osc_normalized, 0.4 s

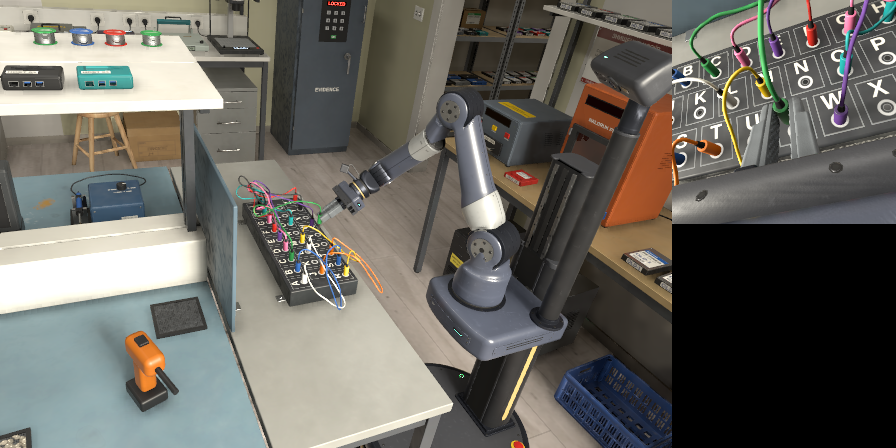R 391 -367 118, 81 -1 -58, -1 -100 0, 13. Base. Camera 997 852 924, -40 -75 -52, -91 41 12

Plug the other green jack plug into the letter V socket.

[0.000, -0.003, -0.043, 0.019, -0.030, 0.001, 1.00, 0.000, 0.000, 0.000]
